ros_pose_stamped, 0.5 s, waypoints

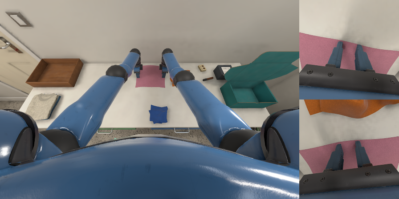R 710 -127 13, 1 0 -100, -100 0 -1, 31. L 708 104 13, 0 0 -100, 100 0 0, 32. Base. Head 0 63. Camera 92 0 723, 46 0 -89, 0 -100 0
right_pose: {position: {x: 0.7100, y: -0.1266, z: 0.0133}, orientation: {x: -0.707, y: 0.707, z: -0.001, w: 0.003}}
right_gripper: {position: 0.0313}
left_pose: {position: {x: 0.7084, y: 0.1043, z: 0.0133}, orientation: {x: 0.708, y: 0.706, z: 0.002, w: 0.001}}
left_gripper: {position: 0.0319}
base: {forward: 0.0000, left: 0.0000, turn_left: 0.000}
head: {pan: 0.000, tilt: 1.098}

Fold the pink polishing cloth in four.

right_pose: {position: {x: 0.7103, y: -0.1266, z: 0.0099}, orientation: {x: -0.707, y: 0.707, z: 0.001, w: 0.001}}
right_gripper: {position: 0.0273}
left_pose: {position: {x: 0.7087, y: 0.1043, z: 0.0088}, orientation: {x: 0.708, y: 0.706, z: 0.002, w: 0.000}}
left_gripper: {position: 0.0269}
base: {forward: 0.0000, left: 0.0002, turn_left: 0.000}
